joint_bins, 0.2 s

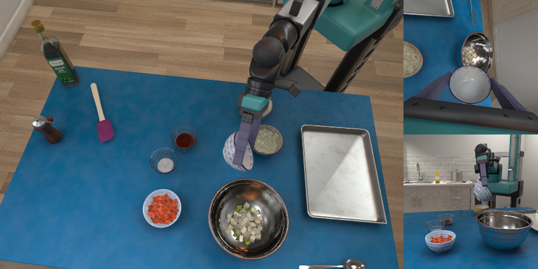R joints -20 99 116 14 -61 82, 778 321 1085, 51 40 -76, 72 28 64, 113. Torso joints 665. Camera 1079 509 1826, -29 -36 -89, -79 62 0

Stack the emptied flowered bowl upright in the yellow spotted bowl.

145 131 106 159 104 117 205 128
